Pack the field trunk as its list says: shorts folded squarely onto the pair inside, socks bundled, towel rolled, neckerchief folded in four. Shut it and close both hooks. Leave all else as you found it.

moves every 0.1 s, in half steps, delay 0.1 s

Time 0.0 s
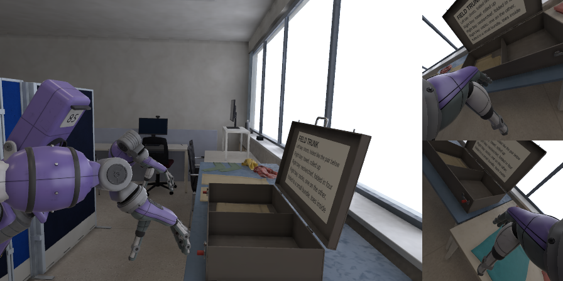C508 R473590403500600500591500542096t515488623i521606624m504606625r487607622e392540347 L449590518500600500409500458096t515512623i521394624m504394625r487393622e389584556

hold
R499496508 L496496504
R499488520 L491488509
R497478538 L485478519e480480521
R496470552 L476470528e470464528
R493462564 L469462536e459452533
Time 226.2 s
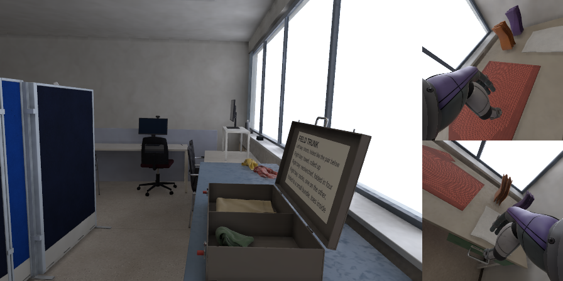C508 R458583099499600500600501493045t515517624i521577625m504577625r487577622e376576075 L508575213500600500416500555042t515482624i521424626m504424625r488424622e471560290

B494531505
B493532505
B493533506
B493533506
B493534506
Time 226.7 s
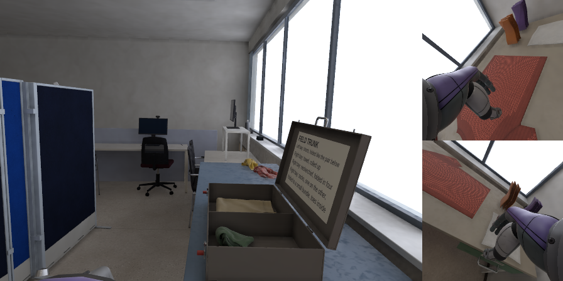C508 R462583118499600500600501495045t515517624i521577625m504577625r487577622e381576092 L510575233500600500415500553042t515482624i521424626m504424625r488424622e471560309

B493535506
B493536506
B493536506
B492536506
B492537506
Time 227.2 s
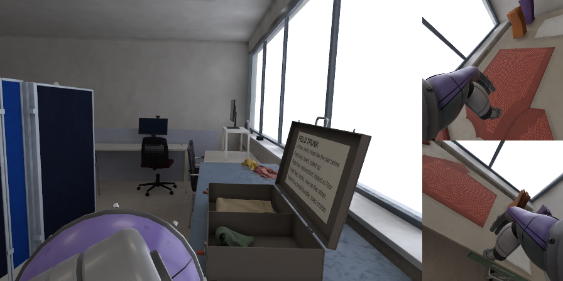C508 R466583139499600500600501497045t515517624i521577625m504577625r487577622e386576111 L512575255500600500414500551042t515482624i521424626m504424625r488424622e471560330

B492538506
B492538507
B492540507
B492539507
B492540506
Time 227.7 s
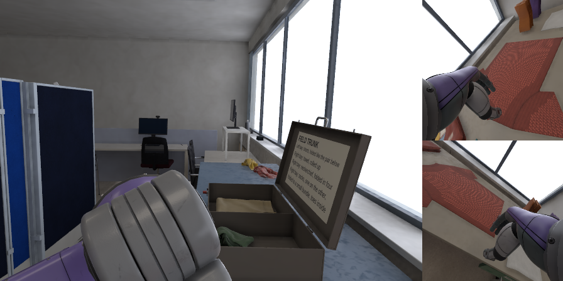C508 R470583162499600500600501499045t515517624i521577625m504577625r487577622e390576132 L513575279500600500413500549042t515482624i521424626m504424625r488424622e470560353

B492540506
B492541507
B492541507
B491542507
B491542507
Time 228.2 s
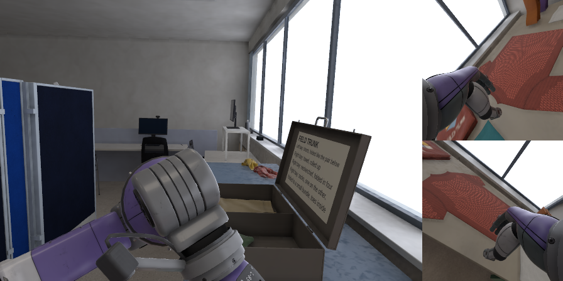C508 R474583186499600500600501502045t515517624i521577625m504577625r487577622e395576154 L514575304500600500412500547042t515482624i521424626m504424625r488424622e470560377

B491541507
B492541507
B492542507
B491542507
B491542507
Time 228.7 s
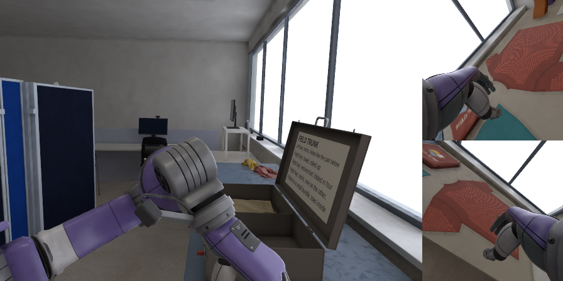C508 R477583212499600500600501504045t515517624i521577625m504577625r487577622e399576177 L515575330500600500410500544042t515482624i521424626m504424625r488424622e468560402

B491542507
B491543508
B491543508
B492543507
B492543507
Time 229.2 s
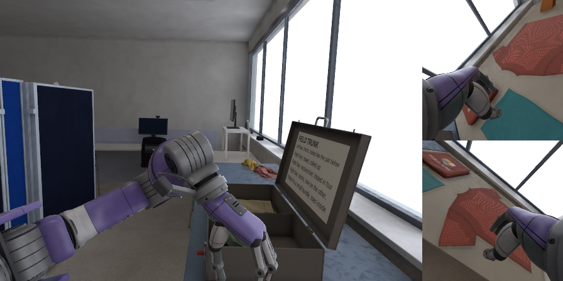C508 R480583237499600500600501507045t515517624i521577625m504577625r487577622e403576201 L514575357500600500409500542042t515482624i521424626m504424625r488424622e465560428

B491542507
B491542507
B491543507
B491542507
B491542507
